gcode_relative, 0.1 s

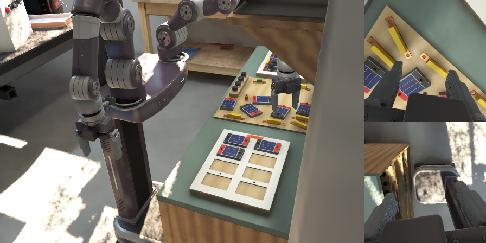R 102 -423 158, 0 1 -100, -99 -17 -1, 94. L 555 104 94, 4 -1 -100, -85 -52 -3, 69. Base. Camera 679 -1032 782, -37 75 -56, 91 40 -7

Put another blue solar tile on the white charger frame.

T2 G91 G1 X13.8 Y24.1 Z-2.2 A0.3 B0.0 C-5.9 S68.8
